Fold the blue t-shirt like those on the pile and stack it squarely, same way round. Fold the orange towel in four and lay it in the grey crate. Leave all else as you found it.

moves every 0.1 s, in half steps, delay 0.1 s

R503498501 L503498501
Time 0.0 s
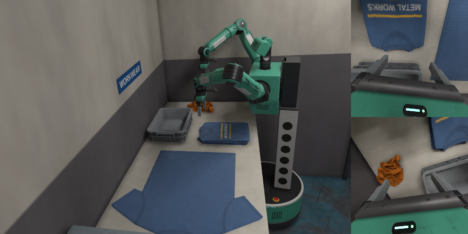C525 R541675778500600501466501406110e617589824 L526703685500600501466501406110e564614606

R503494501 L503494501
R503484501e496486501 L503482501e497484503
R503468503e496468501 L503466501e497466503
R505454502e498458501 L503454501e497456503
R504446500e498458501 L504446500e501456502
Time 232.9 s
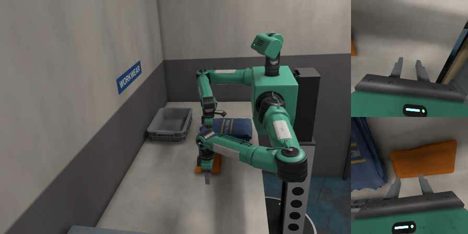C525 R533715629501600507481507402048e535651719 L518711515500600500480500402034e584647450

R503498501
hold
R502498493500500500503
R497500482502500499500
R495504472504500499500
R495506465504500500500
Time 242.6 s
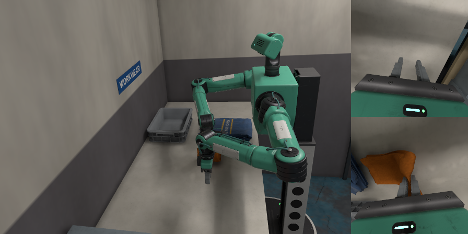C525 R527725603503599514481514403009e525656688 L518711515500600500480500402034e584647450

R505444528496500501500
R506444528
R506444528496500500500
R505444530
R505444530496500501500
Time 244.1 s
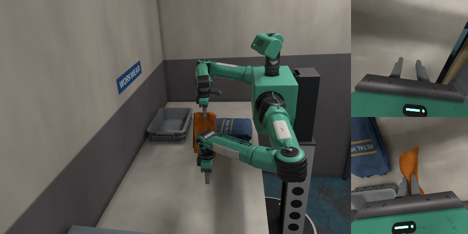C525 R525679629501600504480504402009e537632720 L518711515500600500480500402034e584647450

R474442543496500500500
R472448543494500502500
R470454544
R471464548496500501500
R474470549496500501500
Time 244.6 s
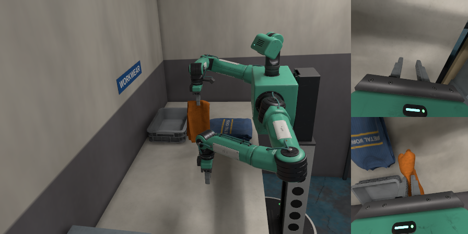C525 R517666641500600501481501402009e543628729 L518711515500600500480500402034e585647450

R474474553
R474478553e529478531
R472480556e533466530
R471480558e531480529
R470482561
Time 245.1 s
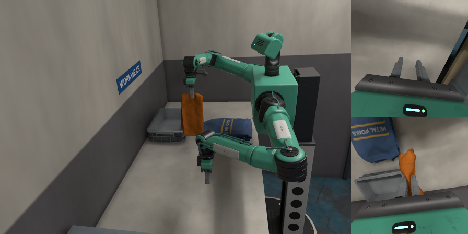C525 R509660656500600500480500402009e551624738 L518711515500600500480500402034e585647449

R469482564
R468484566
R470486565e521502522
R470486565e527482520
R470486567e526478518
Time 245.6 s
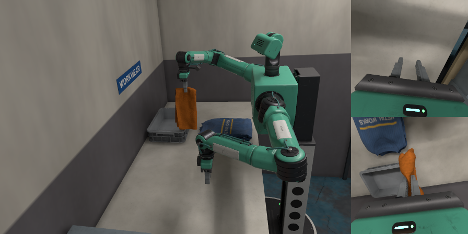C525 R499656674500600500481500402009e558623744 L518711515500600500480500402034e585647449

R472488567e522492517
R472492567e517504515
R472496567e514508514
R474496566e514510514
R476496565e511508511
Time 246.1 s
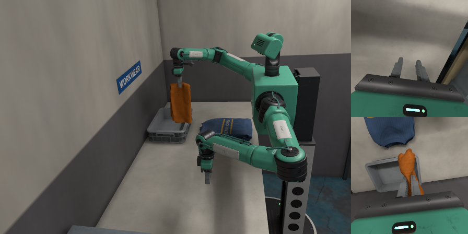C525 R491655692500600500481500402009e563622748 L518711515500600500480500402034e585647449

R478498564e510506509
R478500564
R478500564
R478500564
R479500566
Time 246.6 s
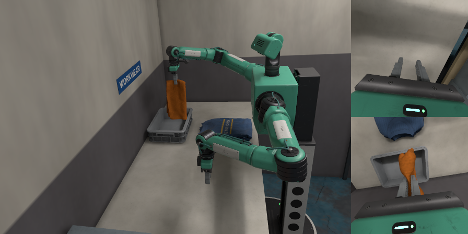C525 R484655709500600500480500402009e565624750 L518711515500600500480500402034e585647449

R479500566
R480500564
R482502563
R484502562
R487502559
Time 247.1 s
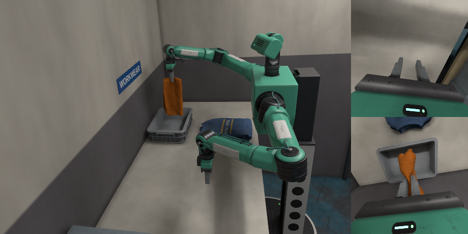C525 R478656727500600500480500402009e566625751 L518711515500600500480500402034e585647449

R490502557
R493502559
R495504558
R498506555
R502508555e501500502
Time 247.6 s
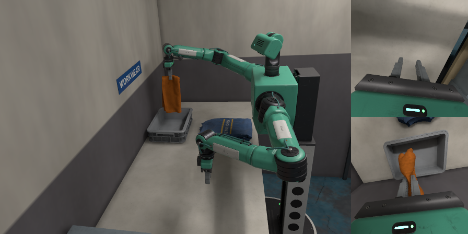C525 R476657743500600500480500402009e566626751 L518711515500600500480500402034e585647449

R503512557e501500502
R505518558
R506526554
R506528547
R504530533
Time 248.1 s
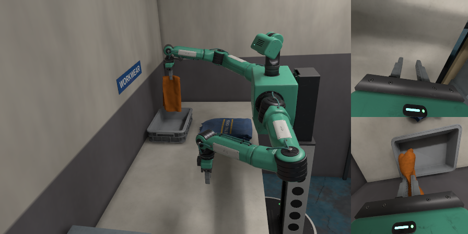C525 R476663758500600500480500402009e568628753 L518711515500600500480500402034e585647449

R505532517
R506536509
R505540507
R504546505
R503546501
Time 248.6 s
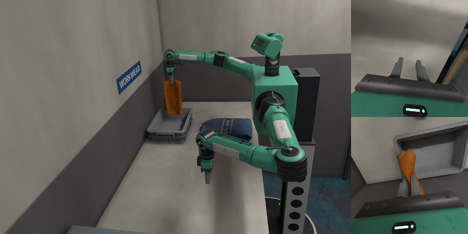C525 R477675761500600501480501402009e570633755 L518711515500600500480500402034e585647449

R504526499498500501500
R504506499
hold
R502496499498500501500
R502498499
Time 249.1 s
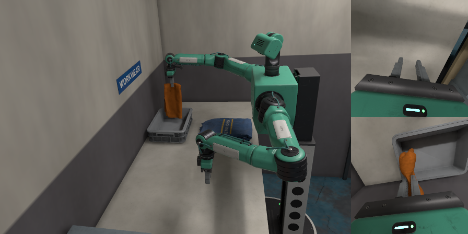C525 R477678761500600500480500402009e570635755 L518711515500600500480500402034e585647449

hold
hold
hold
hold
R504498499
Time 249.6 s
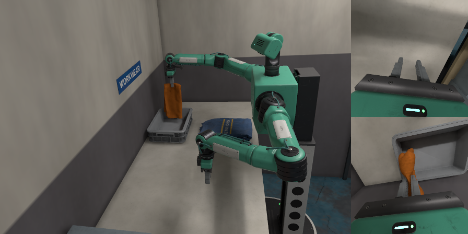C525 R477678761500600500480500402009e570635755 L518711515500600500480500402034e585647449

hold
hold
hold
hold
hold
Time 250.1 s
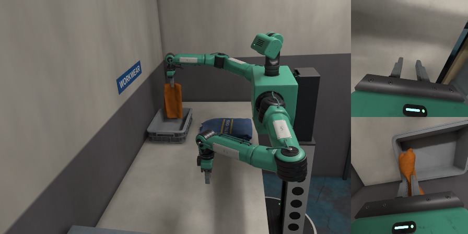C525 R477679761500600500480500402009e570635755 L518711515500600500480500402034e585647449

hold
hold
hold
hold
hold
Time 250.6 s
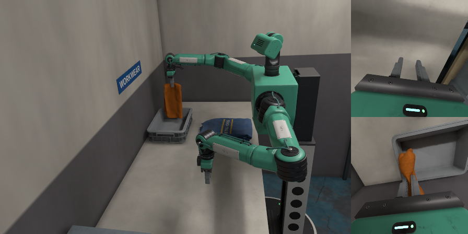C525 R477679761500600500480500402009e570635755 L518711515500600500480500402034e585647449

hold
hold
hold
hold
hold
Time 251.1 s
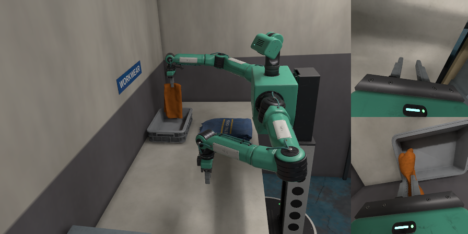C525 R477679761500600500480500402009e570635755 L518711515500600500480500402034e585647449

hold
hold
hold
hold
hold
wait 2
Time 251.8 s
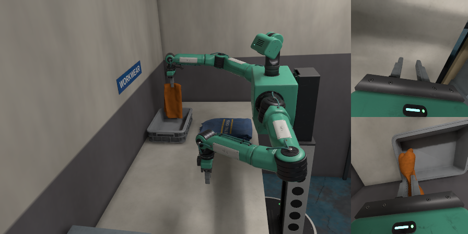C525 R477679761500600500480500402009e570635755 L518711515500600500480500402034e585647449

R505508507
R508520514
R510528513
R508528510
R506528498
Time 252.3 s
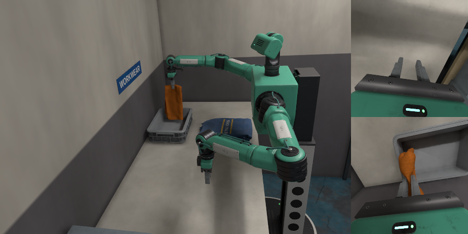C525 R478684764500600500480500402009e572638757 L518711515500600500480500402034e585647449

R504530488
R502530482
R500526478
R500522472
R498522468
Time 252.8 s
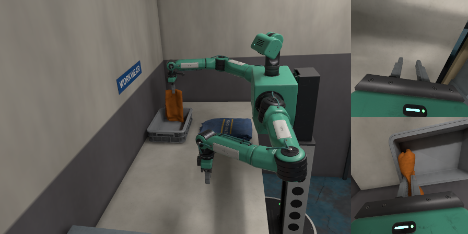C525 R478692759500600500480500402009e572641757 L518711515500600500480500402034e585647449

R497520465
R494520464
R494522464
R496524463
R497524465e488504492
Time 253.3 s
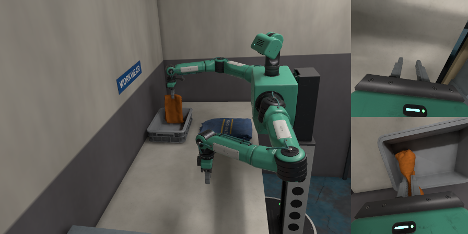C525 R476699749500600500480500402009e570644756 L518711515500600500480500402034e585647449

R498524467
R496524467
R495528465
R495528465
R498530467
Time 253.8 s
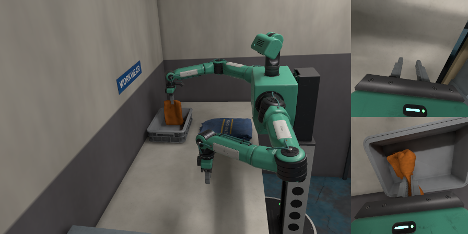C525 R474707739500600500481500402009e567646754 L518711515500600500480500402034e585647449

R498528467
R496530467
R496530467
R496530467
R496530467
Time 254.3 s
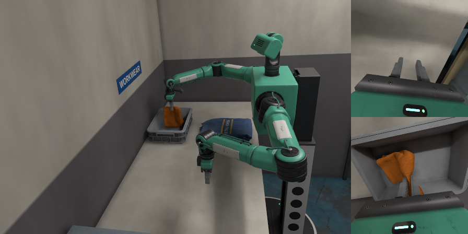C525 R472716730500600500480500402009e564650752 L518711515500600500480500402034e585647449

R498530467
R496530467
R497528469
R497530469
R497530469
